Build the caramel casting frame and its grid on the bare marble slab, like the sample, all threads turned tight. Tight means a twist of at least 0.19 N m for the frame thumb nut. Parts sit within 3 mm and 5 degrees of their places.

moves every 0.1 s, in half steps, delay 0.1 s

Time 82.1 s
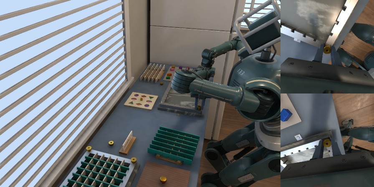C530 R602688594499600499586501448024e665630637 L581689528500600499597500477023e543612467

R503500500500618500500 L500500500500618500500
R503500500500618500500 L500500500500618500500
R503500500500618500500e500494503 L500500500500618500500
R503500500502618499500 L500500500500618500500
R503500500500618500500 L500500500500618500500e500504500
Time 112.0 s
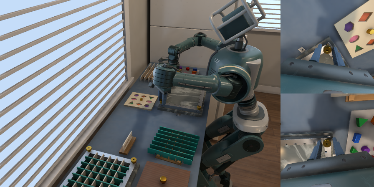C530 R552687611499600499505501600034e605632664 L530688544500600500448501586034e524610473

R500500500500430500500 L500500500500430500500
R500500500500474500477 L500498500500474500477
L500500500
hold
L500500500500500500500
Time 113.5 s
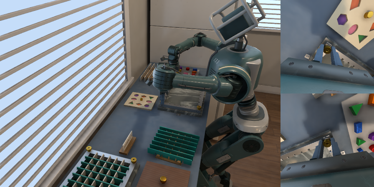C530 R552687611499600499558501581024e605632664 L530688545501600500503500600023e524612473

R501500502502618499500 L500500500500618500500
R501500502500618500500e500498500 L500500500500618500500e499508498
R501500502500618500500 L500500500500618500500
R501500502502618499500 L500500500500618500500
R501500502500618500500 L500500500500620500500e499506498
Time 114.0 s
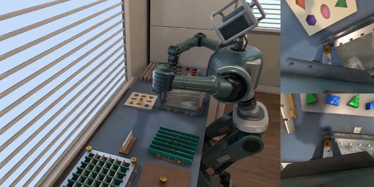C530 R552687611499600499599501486024e605633664 L530688545501600499590500544023e524614473

R501500502500620500500 L500500500500620500500
R501500502500620500500 L500500500500618500500e499506498
R501500502502618499500 L500500500500618500500
R500500500499618498500 L500500500500618500500e500502500
R500500500500618500500e501498502 L500500500500618500500
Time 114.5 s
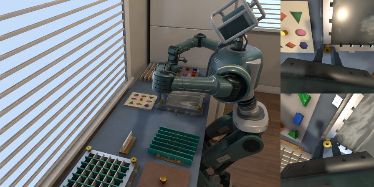C530 R552687611499600500533500406024e605634664 L530688545500600499580499440023e523616472

R500500500500618500500 L500500500500618500500
R500500500500618500500 L500500500500618500500
R500500500500618500500 L500500500500618500500e500504500
R500500500500618500500 L500500500500618500500
R500500500500618500500e501498502 L500500500500618500500
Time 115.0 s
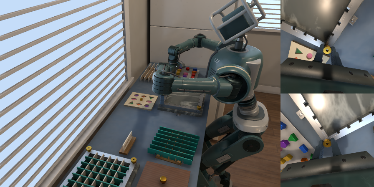C530 R552687611499600500432499427024e605634664 L530688545500600499484499401023e523617472

R500500500500618500500 L500500500500618500500
R500500500500610500500 L500500500500610500500e500502500
R500500500500570500500 L500500500500570500500
R500500500500526500500 L500500500500526500500
hold
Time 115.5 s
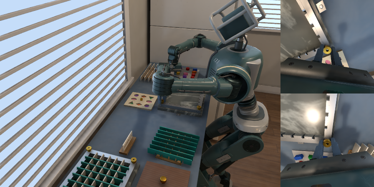C530 R552687611499600500400499504024e605635664 L530688544500600500415500447023e523618471

hold
R500500500500500500510 L500500500500500500511
hold
hold
hold
R500500500500492500500 L500500500500492500500
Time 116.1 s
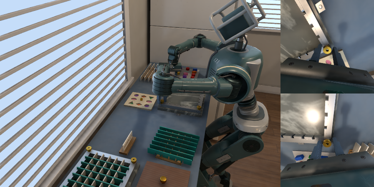C530 R552687611499600500400499504034e605635664 L530688545500600500415500447034e523619471

R500500500500452500500 L500500500500452500500
R500500500500410500500 L500500500500410500500
R500500500500390500500 L500500500500390500500e501492504
R500500500500384500500 L501500502500386500500
R500500500500384500500 L501500502500384500500
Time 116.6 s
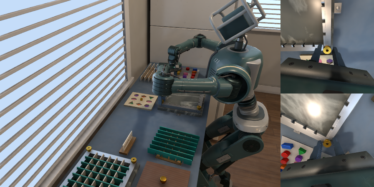C530 R552687611499600500413499452034e605635664 L530688544500600500455500411034e523618472

R500500500500384500500e501492502 L500500500500384500500e500496500
R500500500500384500500 L497500500500384500500
R501500502500384500500 L498500501500384500500e501488502
R500500500500384500500 L500500500500384500500
R500498500500384500500 L500498500500384500500
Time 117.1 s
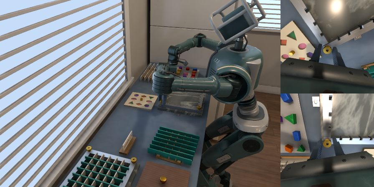C530 R552687611499600500501500400034e605634664 L530688545500600499557499418034e523617472

R500498500500384500500 L499500498500384500500e500494497
R500500500500384500500 L500502500500384500500
R500500500500384500500 L500500500500384500500e501492502
R500502500499384498500 L500500500500384500500
R500500500499384498500e500492500 L500498500500384500500e501492502
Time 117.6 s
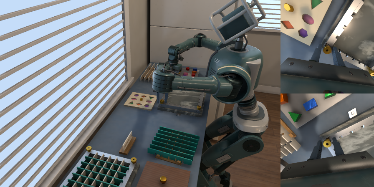C530 R552687611499600500588501453034e605634664 L530688545500600499599500510034e524615473

R500500500500384500500 L500500500500384500500
R500500500500384500500 L500500500500384500500e502488499
R500500500500384500500 L502502499502384499500
R500500500500384500500 L500500500500384500500
R500500500500384500500 L500500500500384500500e502490506
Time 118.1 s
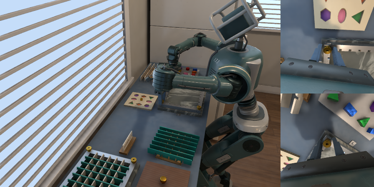C530 R552687611499600500584501555034e605633664 L530688544501600499539500592034e524613473

R500500500500384500500 L500500500500384500500
R500500500500392500500 L502500499500392500500
R500500500500432500500 L500500500500432500500
R500500500500474500477 L500500500500474500477
hold
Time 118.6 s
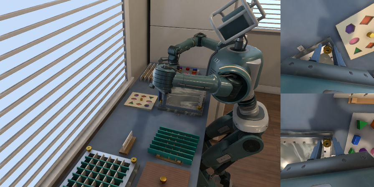C530 R552687611499600500506500600034e605633664 L530688544501600499449501586034e524611473

hold
hold
R501500502500510500500e500492500 L500500500500508500500
R501500502500548500500 L500500500500548500500e500498500
R501500502500590500500 L500500500500592500500
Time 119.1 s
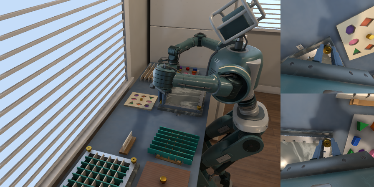C530 R552687611499600500506501600023e605632664 L530688544501600499449501586024e524612473

R501500502500612500500 L500500500500612500500
R501500502500618500500 L500500500500614500500e499504496
R501500502500618500500 L500500500500616500500
R501500502500618500500 L500500500500616500500
R501500502500618500500 L500500500500616500500
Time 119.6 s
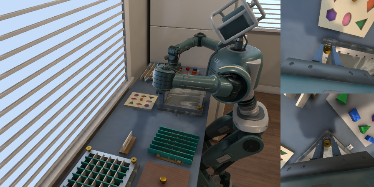C530 R552687611499600500585501553023e605633664 L530688545501600499541500591024e524613473

R501500502500618500500e500498500 L500500500500616500500e499506498
R501500502500618500500 L500500500500616500500
R501500502500618500500 L500500500500616500500
R501500502500618500500 L500500500500616500500e500502500
R501500502500618500500 L500500500500616500500
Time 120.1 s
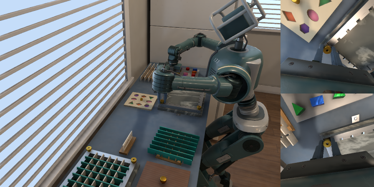C530 R552687611499600500587501451023e605633664 L530689545500600499600500508024e523616472

R500500500500618500500e501496502 L500500500500616500500
R500500500500618500500 L500500500500616500500
R500500500500616500500 L500500500500616500500
R500500500500616500500 L500500500500616500500e500502500
R500500500500616500500 L500500500500616500500
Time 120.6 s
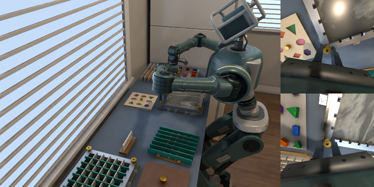C530 R552687611499600500498500400023e605634664 L530689545500600499554499416024e523617472

R500500500500616500500 L500500500500616500500
R500500500500616500500 L500500500500616500500e500504500
R500500500500616500500e501496502 L500500500500616500500
R500500500500616500500 L500500500500616500500
R500500500500608500500 L500500500500610500500
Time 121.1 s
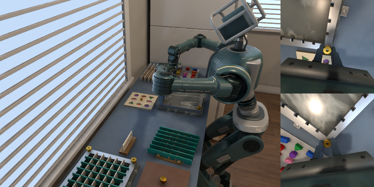C530 R552687611499600500411499454023e605635664 L530689545500600500453500412024e523618472

R500500500500568500500 L500500500500570500500
R500500500500526500500 L500500500500526500500
hold
hold
R500500500500500500511 L500500500500500500510
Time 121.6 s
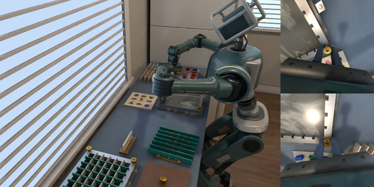C530 R552687611499600500400499504023e605635664 L530689545500600500415500448024e523619471

hold
hold
hold
R500500500500492500500 L500498500500492500500
R500500500500452500500 L500498500500452500500e501492504
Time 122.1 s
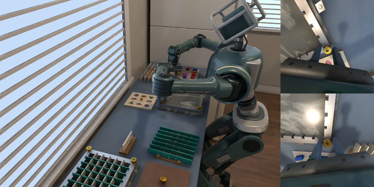C530 R552687611499600500400499504034e605635664 L530689545500600500415500448034e523619471

R500500500500408500500 L500500500500410500500
R500500500500386500500 L501500502500388500500
R500500500500382500500 L500502500500384500500e501494504
R500500500500382500500 L500500500500384500500
R500500500500382500500 L500500500500384500500
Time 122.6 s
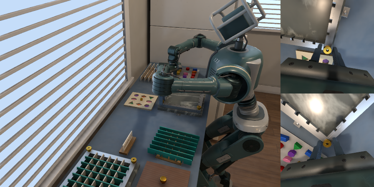C530 R552687611499600500426499433034e605635664 L530689545500600500475500403034e523618472

R500500500500382500500e501492502 L500500500500384500500e501492504
R500500500500382500500 L500500500500384500500
R501500502500382500500 L500498500500384500500
R500500500500382500500 L500500500500384500500e501494504
R500500500500382500500 L497500500500384500500
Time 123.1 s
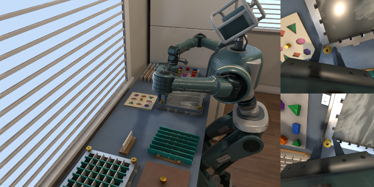C530 R552688611499600500525500403034e605634664 L530688545500600499573500432034e523617472

R500500500500382500500 L500500500500384500500
R500500500499382498500 L500502500500384500500e501492502
R500500500499382498500e502490503 L500500500500384500500
R500500500500382500500 L500498500500384500500
R500498500500382500500 L502500499500386500500
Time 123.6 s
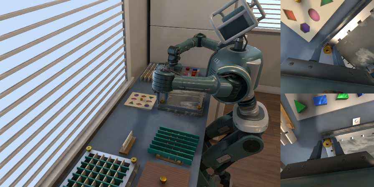C530 R552688611500600500598500478034e605633664 L530689545500600499595500532034e524615473

R500500500500382500500 L500502500500386500500e501492502
R500500500500382500500 L500500500502384499500
R500500500500382500500 L500498500500384500500e502488499
R500500500500382500500 L500500500500384500500
R500500500500382500500 L500500500500384500500
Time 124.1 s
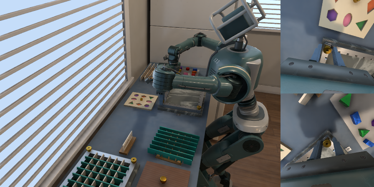C530 R552687611499600500565501576034e605632664 L530688544501600499518501598034e524613473

R500500500500382500500 L500500500500392500500e502490499
R500500500500382500500 L500500500500430500500
R500500500500390500500
R500500500500430500500
R500500500502474499477 L500500500500500500477
